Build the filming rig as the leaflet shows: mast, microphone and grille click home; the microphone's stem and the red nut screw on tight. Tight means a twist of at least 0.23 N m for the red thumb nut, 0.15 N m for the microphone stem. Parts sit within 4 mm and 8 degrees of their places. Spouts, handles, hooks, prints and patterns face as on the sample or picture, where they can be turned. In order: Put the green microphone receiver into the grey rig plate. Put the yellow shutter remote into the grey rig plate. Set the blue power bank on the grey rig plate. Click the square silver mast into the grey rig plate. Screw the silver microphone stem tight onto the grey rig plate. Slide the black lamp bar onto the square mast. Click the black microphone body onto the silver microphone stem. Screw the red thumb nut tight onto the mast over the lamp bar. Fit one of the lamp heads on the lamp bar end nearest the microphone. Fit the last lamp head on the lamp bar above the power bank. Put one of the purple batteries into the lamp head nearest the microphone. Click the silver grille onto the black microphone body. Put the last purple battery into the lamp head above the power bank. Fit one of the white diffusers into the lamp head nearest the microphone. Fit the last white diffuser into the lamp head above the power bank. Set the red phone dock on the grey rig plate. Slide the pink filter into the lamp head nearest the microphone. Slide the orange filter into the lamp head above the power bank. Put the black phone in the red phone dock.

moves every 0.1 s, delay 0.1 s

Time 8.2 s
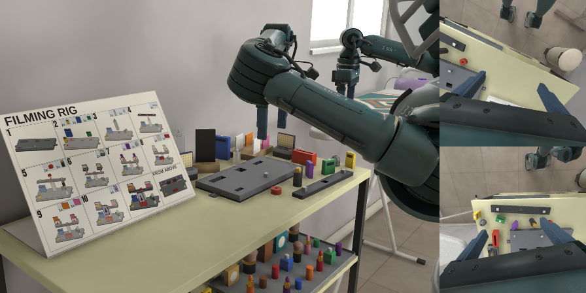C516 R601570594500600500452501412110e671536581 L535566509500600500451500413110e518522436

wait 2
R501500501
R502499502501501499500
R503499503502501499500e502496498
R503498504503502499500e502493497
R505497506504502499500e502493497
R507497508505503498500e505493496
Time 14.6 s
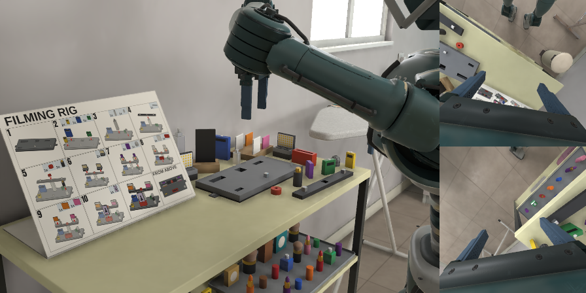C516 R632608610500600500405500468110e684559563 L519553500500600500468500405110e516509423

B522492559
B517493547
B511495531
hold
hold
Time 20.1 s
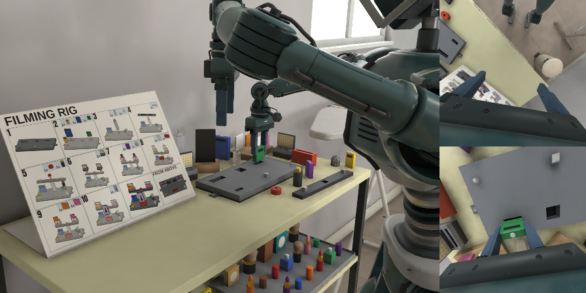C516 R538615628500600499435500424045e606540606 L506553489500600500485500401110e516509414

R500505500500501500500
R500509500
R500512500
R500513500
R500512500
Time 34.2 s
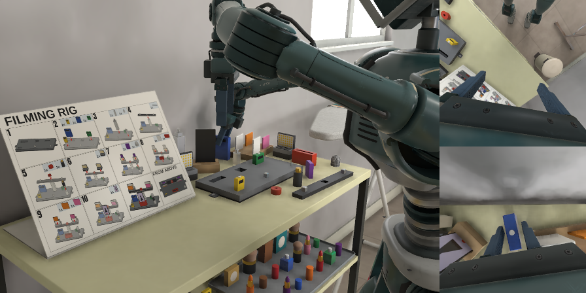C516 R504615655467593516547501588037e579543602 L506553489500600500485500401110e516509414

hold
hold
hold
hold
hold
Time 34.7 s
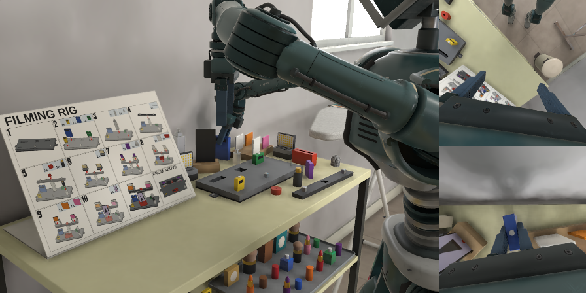C516 R504615655467593516547501588021e579543602 L506553489500600500485500401110e516509414

R500498500
R501490500500498500500
R501480499500496499500
R501470496500493498500
R501464492500489498500
R503465488500486498500
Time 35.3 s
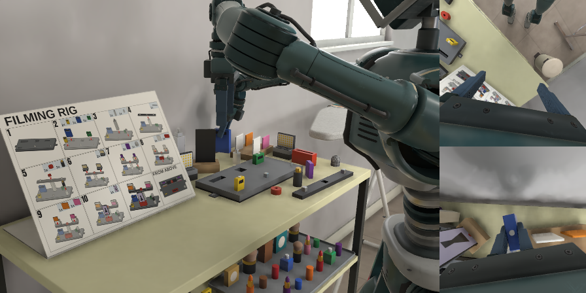C516 R505604654467594513537500593021e582538603 L506553489500600500485500401110e516509414

R505470482499484497500
R507479474499482497500
R508486468499481498500
R510496464499481498500
R510502463499481498500
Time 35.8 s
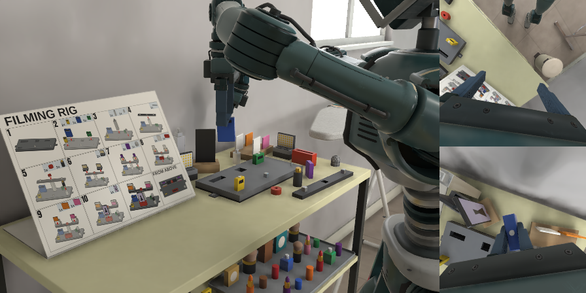C516 R508594642468595504510499600021e590535605 L506553489500600500485500401110e516509414

R509506463499481499500
R507507463498481500500
R504507462498481500500
R501507462499481500500
R498507462499481500500
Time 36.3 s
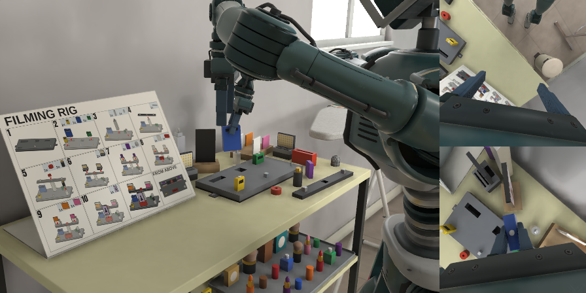C516 R512598621471595491472501596021e600538606 L506553489500600500485500401110e516509414

R495507463498481500500e496497499
R492507463498481501500e493496498
R489507464499482502500e489496499
R487506465499482502500
R486505465498482503500
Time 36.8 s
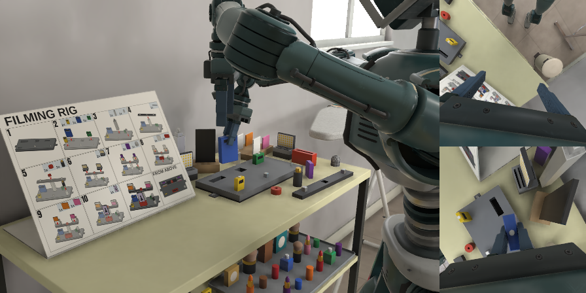C516 R508601601474594479441502581021e596536605 L506553489500600500485500401110e516509414

R486507465498483503500
R486508466499486503500
R488509472499490502500
R491509480499493501500
R495506490
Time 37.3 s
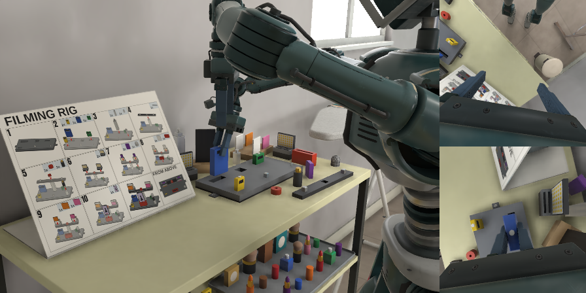C516 R502606586476593471424501565021e588536604 L506553489500600500485500401110e516509414

R499502497500499501500
R500500500
R500499500500500500500
hold
hold
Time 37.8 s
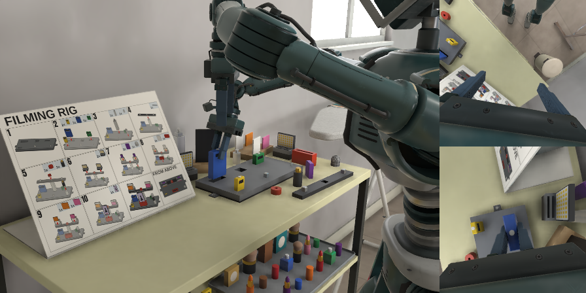C516 R501607585476593471424501565021e587537604 L506553489500600500485500401110e516509414

R500502500
R501505501501500500500
R501509501
R500512500
R500513500
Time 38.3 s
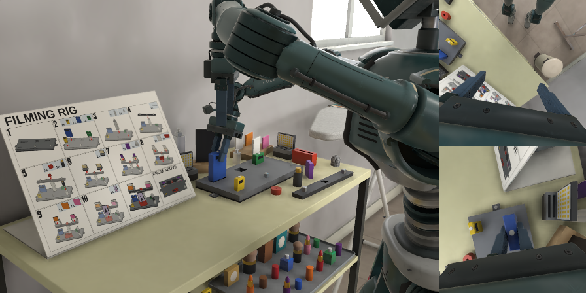C516 R501610585476593472424500565021e586537604 L506553489500600500485500401110e516509414

R500513500
R500508500
hold
hold
R500501500500500500510
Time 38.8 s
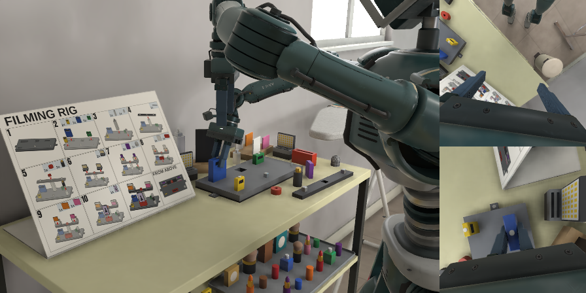C516 R501613585476593472424500565021e585538604 L506553489500600500485500401110e516509414

hold
hold
hold
R500494500
R500485500
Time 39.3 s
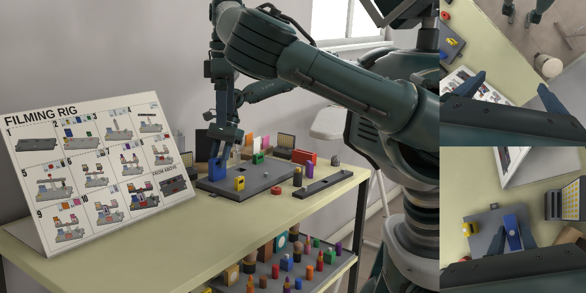C516 R501613585476593471424500565031e586538604 L506553489500600500485500401110e516509414

R499477500
R499475500502498500500
R497475503504494501500
R494478506507490503500e498491499
R491483509510487504517
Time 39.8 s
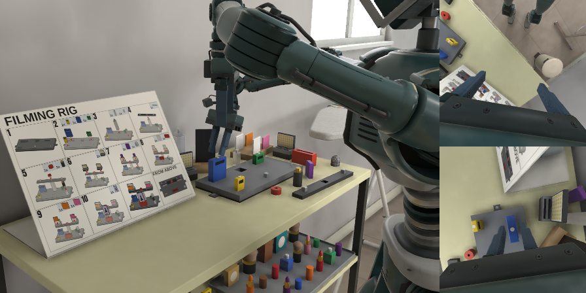C516 R500601586476594475419495559031e587535604 L506553489500600500485500401110e516509414

R490487510511485503500
R490490510511485503500
R489492510511485503500
R489493510511485502500
R489493511511485502500
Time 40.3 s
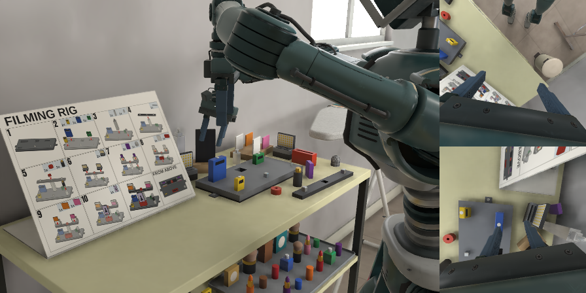C516 R495596591475596486408482535048e583533603 L506553489500600500485500401110e516509414

R489493511511485502500
R489494511511485501500
R489494511511485500500
R489495512511485500500
R488495511511485500500
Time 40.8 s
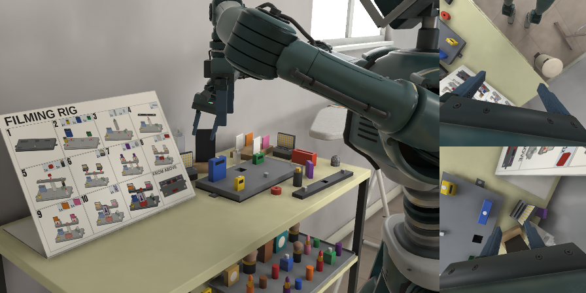C516 R489592598476597500403476502048e577531600 L506553489500600500485500401110e516509414

R489496511511485500500
R489495511511485499500e488493494
R489495512511485498500
R488494511511485498500
R488495511511485498500
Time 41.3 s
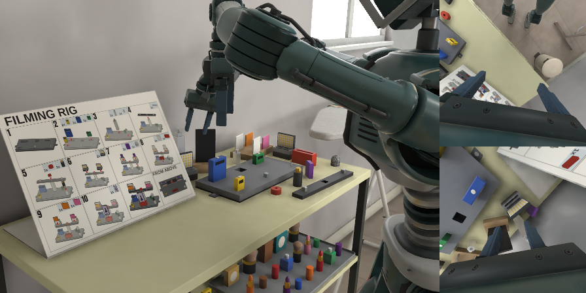C516 R483590603476596512407480470048e570528597 L506553489500600500485500401110e516509414

R489496512511485498500
R489496512511485497500
R488495512511485496500
R486495513511486496500
R486497513509488497500
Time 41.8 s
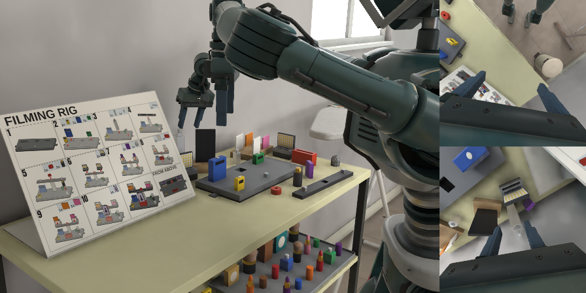C516 R476587610476594524418494444048e564527593 L506553489500600500485500401110e516509414

R489500511506491497500
R493502507504495498500
hold
hold
hold
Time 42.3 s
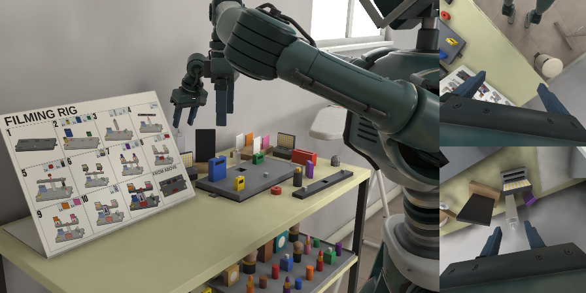C516 R473588613477593528423500437048e560528591 L506553489500600500485500401110e516509414

R498508503500499500500
R496516505
R495523506
R494524507
R494525508
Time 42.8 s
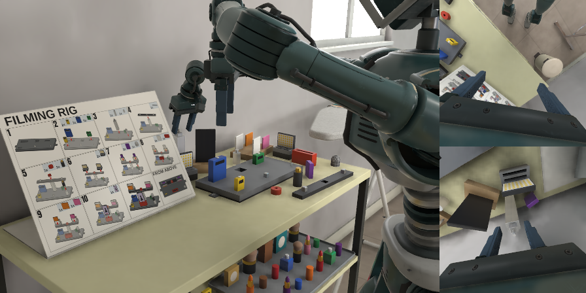C516 R471596615477593528423500436048e557532590 L506553489500600500485500401110e516509414

R494524508
R494522506501500501500
R495518505
R498511503
hold
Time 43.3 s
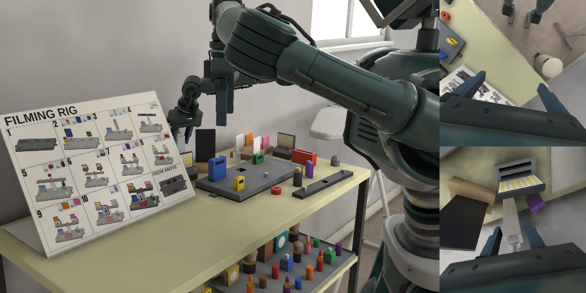C516 R468606618476593528423500436048e553539587 L506553489500600500485500401110e516509414

hold
R500499500500500500474
hold
hold
hold
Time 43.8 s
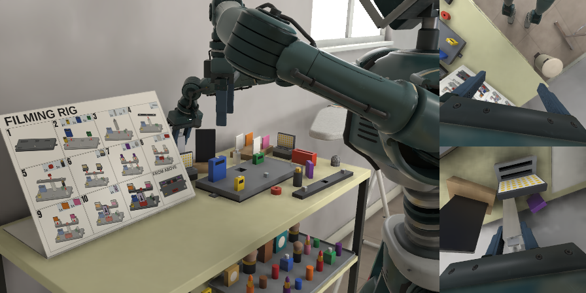C516 R468606618476593528423500436031e553539587 L506553489500600500485500401110e516509414

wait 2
R500498500
R500490500
R500478500500499500500
R501462499
R503450497500498500500
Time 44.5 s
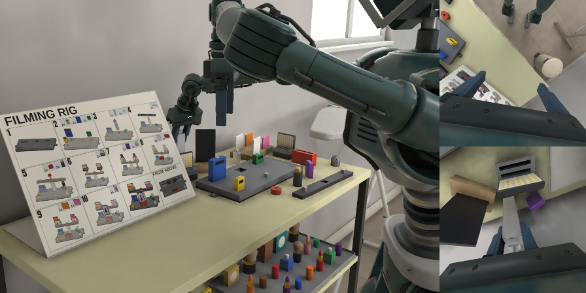C516 R468602618476593528424500435031e554537587 L506553489500600500485500401110e516509414

R507444494500497500500e514471507
R513447490500497500500
R523463484500497500500
R533481477500497500500
R541499475499497500500
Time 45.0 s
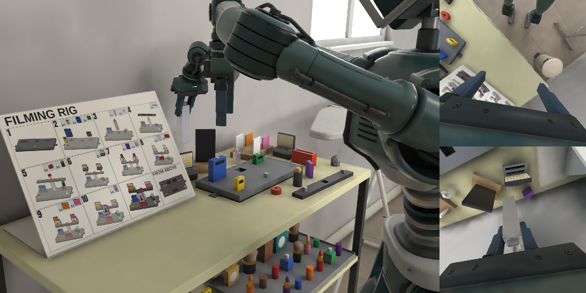C516 R476577613475593527427500431031e567523595 L506553489500600500485500401110e516509414

R546509476499497500500
R551515483499497500500
R553516491500497500500
R554517502500496499500
R552518509500496499500
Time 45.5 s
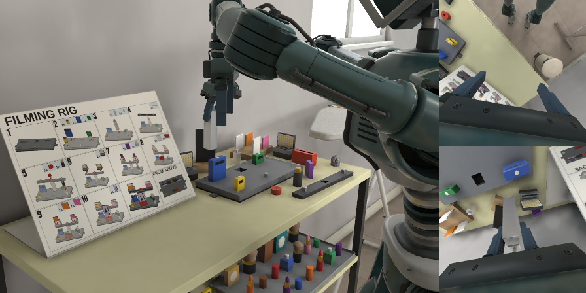C516 R501582605472592526431500427031e593530605 L506553489500600500485500401110e516509414

R547524512
R539530510500498500500
R525530506
R512524503
R503513501500499500500
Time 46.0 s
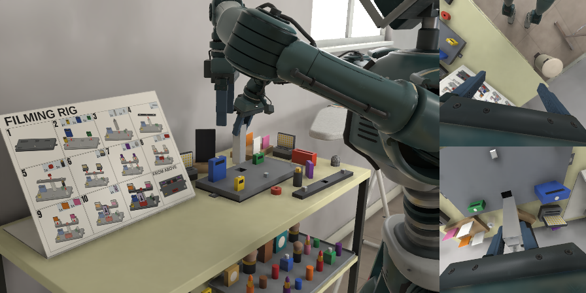C516 R520596610472593525434500425031e610540606 L506553489500600500485500401110e516509414

R501504500
hold
hold
hold
hold
R500502500
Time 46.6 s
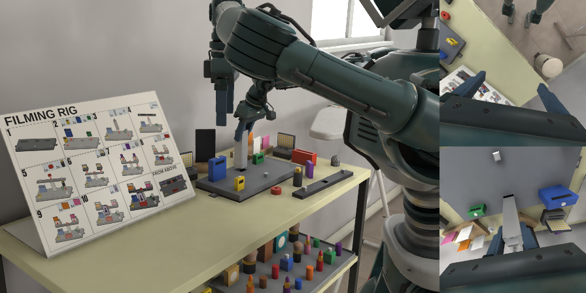C516 R521598610471593524435500424031e611540606 L506553489500600500485500401110e516509414

R500505500
R501508500
R501510500
R500511500
R500510499
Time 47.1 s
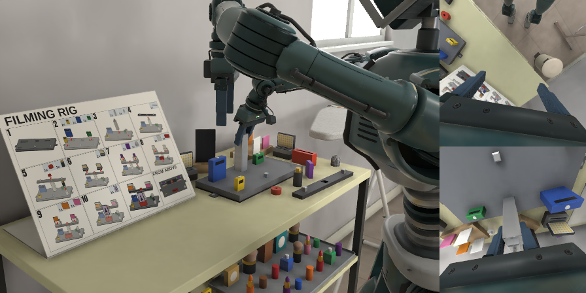C516 R521602610471593524435500424031e610540606 L506553489500600500485500401110e516509414

R500509499
R500509500
R500511500
R501515500
hold
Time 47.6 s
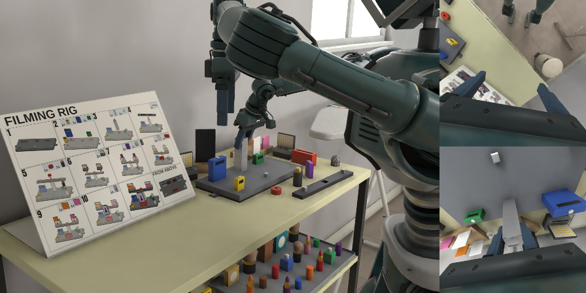C516 R521605610471592525435500424031e609540606 L507552488499600500485500401110e516509414

R500515500
hold
hold
R500510500
R500506500
R500502500
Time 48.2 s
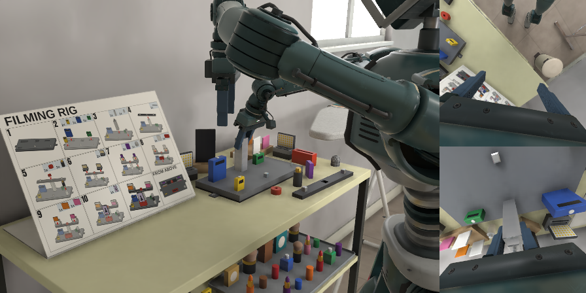C516 R521605610471592525435500424031e610540606 L507553488500600500485500401110e516509414

R500498500
R500497500
hold
hold
R500498500499500500510
hold
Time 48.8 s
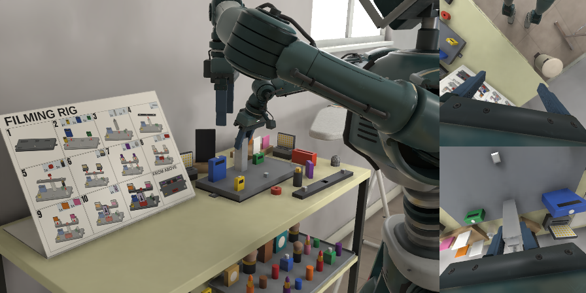C516 R521605610471592525435500424032e610540606 L506553489500600500485500401110e516509414

R500498500
hold
R500496500
R500486499
R500476499
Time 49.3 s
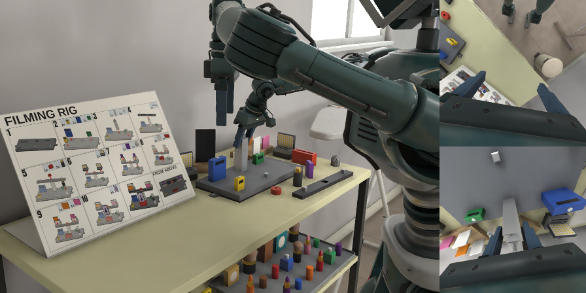C516 R521602610471593524435500424041e610540606 L506553489500600500485500401110e516509414

R500468500
R499465502500501500500
R499466505499502499500
R499475513496505498500
R498490525494508497500
